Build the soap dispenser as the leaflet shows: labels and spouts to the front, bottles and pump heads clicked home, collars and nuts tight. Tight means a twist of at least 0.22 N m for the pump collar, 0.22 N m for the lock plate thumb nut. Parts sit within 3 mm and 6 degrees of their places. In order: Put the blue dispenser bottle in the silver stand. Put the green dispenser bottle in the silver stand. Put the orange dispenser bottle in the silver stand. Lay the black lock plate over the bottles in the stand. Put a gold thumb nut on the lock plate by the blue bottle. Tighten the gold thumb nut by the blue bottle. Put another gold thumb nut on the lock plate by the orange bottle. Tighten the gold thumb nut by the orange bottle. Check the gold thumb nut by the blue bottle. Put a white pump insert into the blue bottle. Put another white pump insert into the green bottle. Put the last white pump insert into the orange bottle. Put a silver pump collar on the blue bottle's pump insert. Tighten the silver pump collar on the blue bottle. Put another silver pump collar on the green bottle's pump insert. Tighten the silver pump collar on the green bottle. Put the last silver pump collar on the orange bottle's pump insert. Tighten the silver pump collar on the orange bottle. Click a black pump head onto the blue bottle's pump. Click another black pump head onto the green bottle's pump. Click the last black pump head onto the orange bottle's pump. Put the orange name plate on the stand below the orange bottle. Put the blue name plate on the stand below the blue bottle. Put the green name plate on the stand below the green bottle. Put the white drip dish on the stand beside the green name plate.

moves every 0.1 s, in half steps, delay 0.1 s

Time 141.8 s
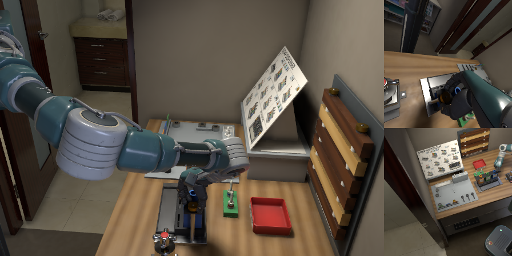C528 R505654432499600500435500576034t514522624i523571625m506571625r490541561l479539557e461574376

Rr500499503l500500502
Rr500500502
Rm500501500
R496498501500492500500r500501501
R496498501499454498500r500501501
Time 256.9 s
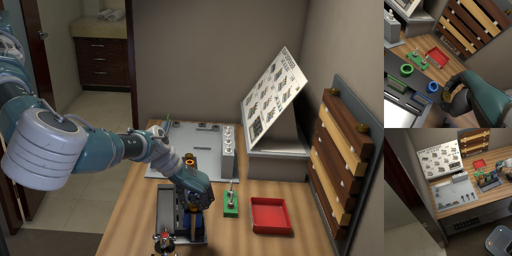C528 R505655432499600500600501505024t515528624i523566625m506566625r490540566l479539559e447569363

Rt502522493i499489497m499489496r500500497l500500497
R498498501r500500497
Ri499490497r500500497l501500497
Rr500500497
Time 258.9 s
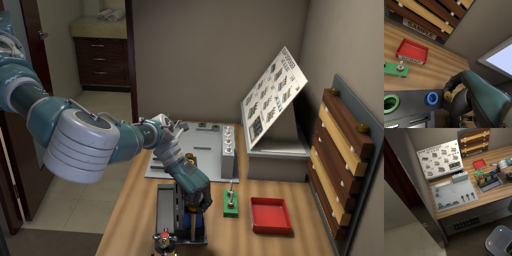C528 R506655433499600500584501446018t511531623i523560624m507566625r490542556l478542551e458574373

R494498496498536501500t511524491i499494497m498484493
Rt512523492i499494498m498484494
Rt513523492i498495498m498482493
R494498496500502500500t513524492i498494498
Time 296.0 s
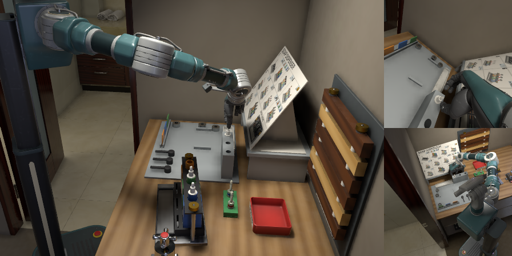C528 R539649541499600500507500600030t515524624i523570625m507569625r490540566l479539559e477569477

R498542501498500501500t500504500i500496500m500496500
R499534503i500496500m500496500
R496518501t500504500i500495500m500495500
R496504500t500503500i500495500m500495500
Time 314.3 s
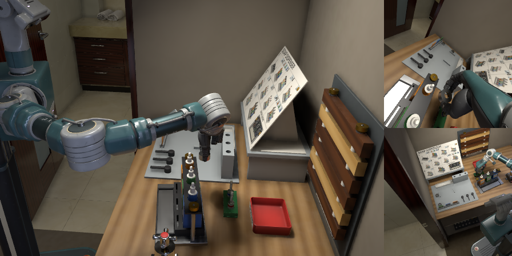C528 R515645479499600499504501600028t514527624i524570625m506568625r490543556l478541551e443603422

R487466464500490500500
R480452441500486500500
R477446423500482500500
R474460409500478500500t503523492m500489496e484488487
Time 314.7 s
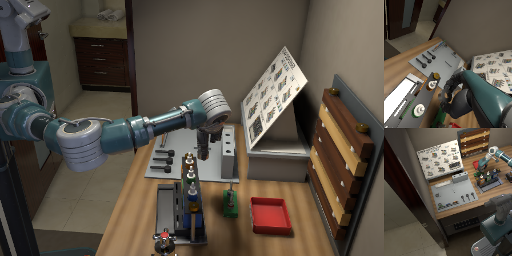C528 R513639472499600499497501600028t514527624i524570625m506568625r490543556l478541551e441601420

R472484404500474500500
R473502407500476500500
R476514419498480501500
R481526445498486501500
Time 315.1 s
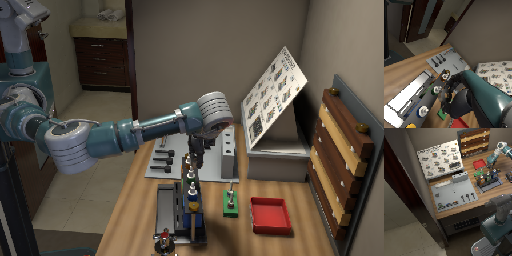C528 R507635449500600500479500598028t515527624i524570625m506568625r490543556l478541551e437601415

R489532472498492501500
R494520489
R497506499
R497500503500500500500
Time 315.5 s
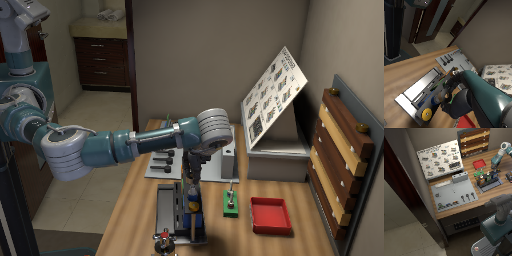C528 R505640443499600499474501596028t515527624i524570625m506568625r490543556l478541551e436603414

Rt504524493
R497500503
R499510503495500504500
R500520504490500508500
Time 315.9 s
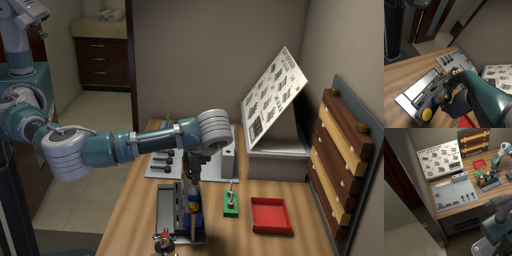C528 R505640443499600499473501596028t516526624i524570625m506568625r490543556l478541551e436603414

R501530508485500510500
R501532508482500509500e520494520
R500526506486500508500e515494518
R497516503493500503500e510500509
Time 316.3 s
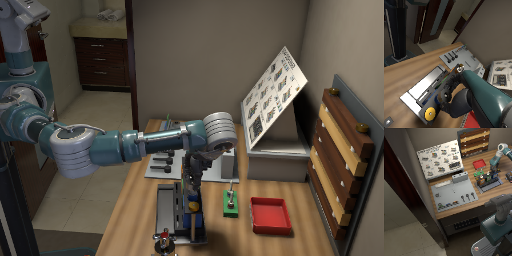C528 R506647444492599488473510596028t516526624i524570625m506568625r490543556l478541551e440603418

R494510500496500501500t502523492m500491496e503506503
R495502498
R495498498
R495498498502500499500
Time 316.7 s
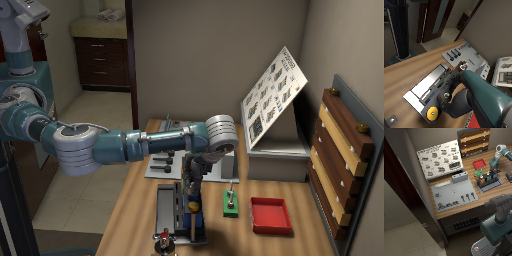C528 R506649443490598485473512596028t516526624i524570625m506568624r490543556l478541551e440603418

R495500498509500495500
R495502498515500490500
R496502500517500489500
R496504501516500492500
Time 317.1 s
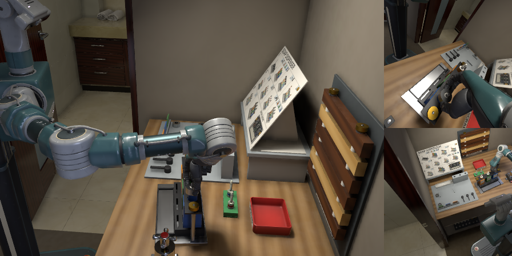C528 R505649443494599491473507596028t516526624i524570625m506568624r490543556l478541551e438604416

R497502503511500494500
hold
hold
hold
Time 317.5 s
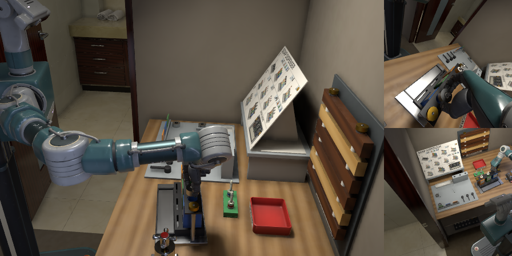C528 R506650443499600499474500596028t516526624i524570625m506568624r490543556l478541551e436606414

R496504501
R496508501500508500500
R497506503500546500500
R494500502499588498500t502522494i498487497m500491498
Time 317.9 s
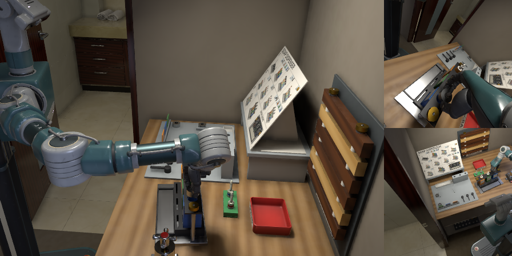C528 R506651443498600499487500599028t515526624i524569625m506568624r490543556l478541551e432607411

R493500503499608498500
R494500502500612500500e412504448
R495502504502604499500t505522493i498488497
R495502504502596499500m501490497
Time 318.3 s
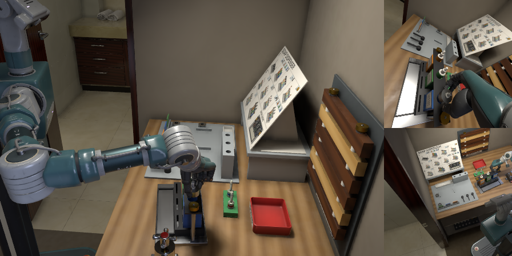C528 R505651443498600499554502584028t513526624i524569625m506569625r490543556l478541551e418608401

R497502503500592500500
R497502503500590500500
R495502504500588500500
R495502504500590500500
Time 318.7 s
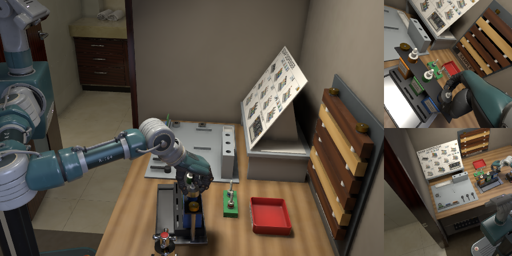C528 R505651443499600500595501532028t514526624i524569625m507569625r490543556l478541551e409609397

R496502506498592501500
R496502506498598501500t503511497i498494498m500495498e545482522
R498502505500606500500t499500500i500499500m500499500
R497500503500588500500t500499500i500501500m500501500
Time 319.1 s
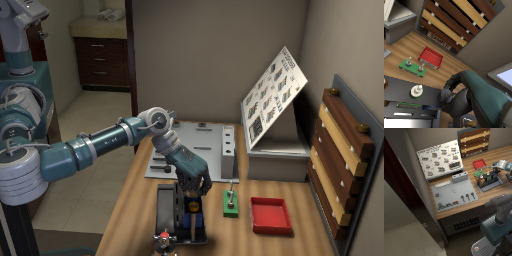C528 R505651443500600500593500463029t514526624i524570625m507569625r490543556l478541551e414607400

R497500503498544501500t500498500i500501500m500501500
R496500501498512501500t501498500i500502500m500502500
Rt501498500i500503500m500502500
R496498501500476500500t501495500i500504500m500504500r500499502l500500502
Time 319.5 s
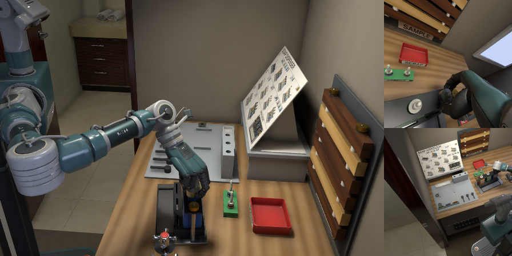C528 R505651444500600500578500438034t513523624i524572625m507572625r490543556l478541551e422605404

R497496503500432500500r500498506l500499503
R496494501500404500500t501497500i500501500m499502500r500499505l501498506
R497494499500400500500m499500500r500499503l500499504
R500496500501404497500r500500502
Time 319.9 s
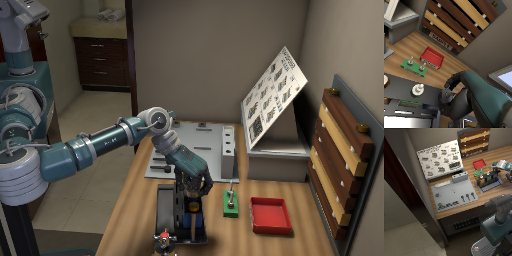C528 R505651444498600500600502493041t514519624i524575625m506575625r490541561l479540556e412609398

R501498502501408497500r500500502l500500502
R498498501501410497500r500500502e494496500
R498496501501410497500r500500502
R498496501501410497500r500500502l500500502
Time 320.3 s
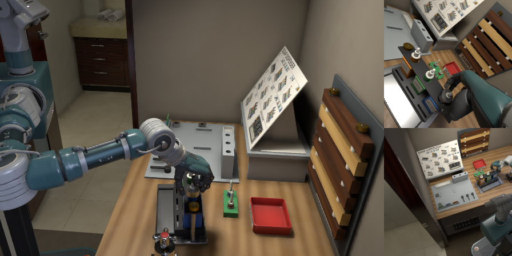C528 R505650444499600500582501557041t515519624i524575625m506575625r490541564l478540558e410608398

R498500501500408500500
R499498503500398500500r500499501
R500498504500390500500t500503500i499497500m500496500r500499501l501499501
R500498504499388498500t500504500i499495500m500495500e592490562
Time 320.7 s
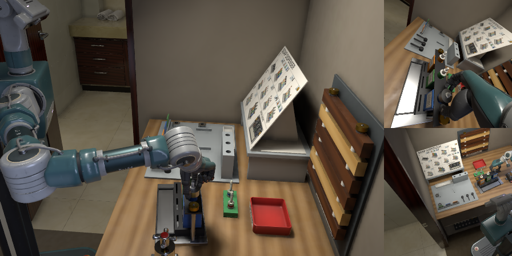C528 R505651443499600500521501598040t515520624i524574625m506574625r490540566l478539560e424608405

R497498503499398498500t500504500i500495500m500495500
R496496501500438500500t500504500i500495500m500495500
Rt500499500i500495500m500495500
Rt501507499i499497499m500497499r500500499l500501499
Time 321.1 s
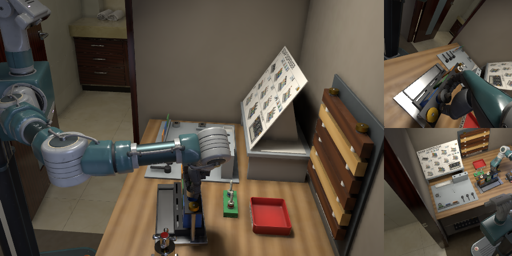C528 R506650444499600500474499596032t515522624i524569626m506569626r490540566l479539560e435606413

R496498501498510501500t501516496i499494498m500494497r500500497l500500497
R496500501498550501500t502523494i499491497m500491496l501500497
R496498500498590501500t502518496i499493498m500492497r500500497l501500497e427502444
R494498500499610498500t502515497i499494499m500494498r500500497l501501497
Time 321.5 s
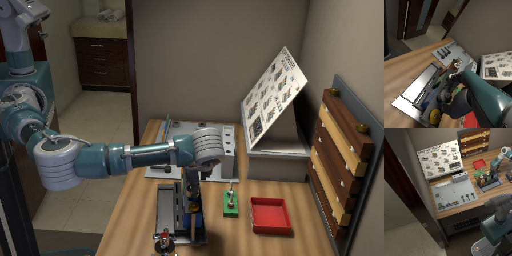C528 R505651443498600499508501600028t514525624i524568625m506569625r490540563l479539557e427607407

R494498502499612498500t503516496i499492498m500491497r500500497
R495498504502602499500t503518495i499491498m500490496r500500497l500500498
R497500503502594499500t503519494i499490497r500500497l500500498
R497500503500590500500t504521494i498488497m500487496l500500498
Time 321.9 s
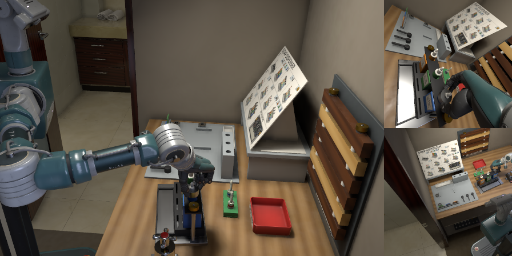C528 R505651443499600500569501572028t514525624i524568625m506569625r491540560l479540554e414608399

R498498505500588500500r500501498l500501498
R498498505499588498500
R497500503498590501500
R498500505498592501500t504521494m499489496r499501499l500501499e529484515
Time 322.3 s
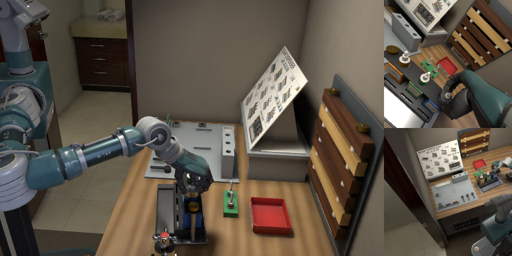C528 R505651443499600501600501506028t514525624i524568625m507568625r491541557l479540552e410609398

R498500505498598501500t502510498i499495499m500494498
R498500505498606501500t500499500i500501500m501500500r500499500l500499500
R498500505498582501500m501501500r501499501l500499501
R497498503498540501500t500498500i500502500m500501500
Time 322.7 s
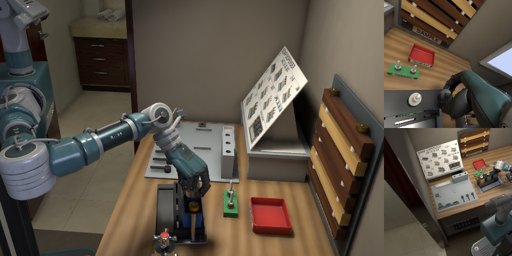C528 R505651444500600500581500441032t513523624i524569625m507570625r490540557l478540552e421605403

R496498501t501499500i500502500m500501500
Rt501497500i500503500m500502500
Rt501496500i500504500m500505500r499500503l501499502
Rr499499504l501499504
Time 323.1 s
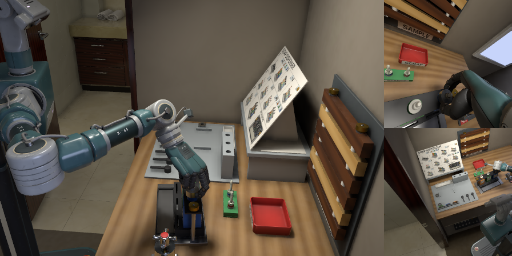C528 R505651444500600500578500437036t514521624i524572625m507572626r491540558l478540552e422605404

Rm500502500l500499503
R498498501500490500500r500501504
R496500501500448500500r500501504l500500502
R496500500500410500500
